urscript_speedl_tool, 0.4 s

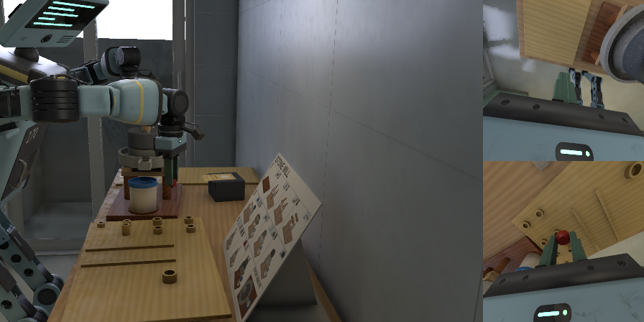R -180 369 1244, 0 100 -1, -22 -1 -98, 25. L -417 276 1831, 1 100 1, 11 1 -99, 0. Base. Camera 1358, 1 24 97, 100 -3 0

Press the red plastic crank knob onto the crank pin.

speedl(in_tool([-0.114, -0.172, -0.113, 0.00, 0.00, -0.34]), a=5) # right
rq_move(255) # right
speedl(in_tool([0.000, 0.000, 0.000, 0.00, 0.00, 0.00]), a=5) # left
rq_move(255) # left
set_base([0.000, 0.000, 0.000])
